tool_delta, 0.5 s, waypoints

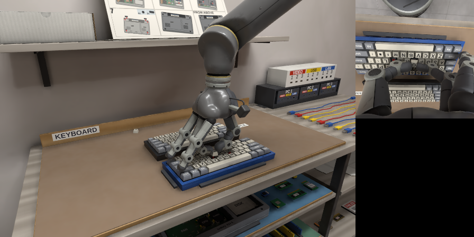R 90 294 541, -3 100 -2, -89 -3 -46, 8, tips 0 -18 159, 30 111 168, 0 13 160, -30 114 166. Base. Camera 352, -1 35 94, 100 2 0

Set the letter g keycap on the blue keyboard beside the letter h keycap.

R500500510500499501492t500503499i500500500m500496498r500503498 B500500500
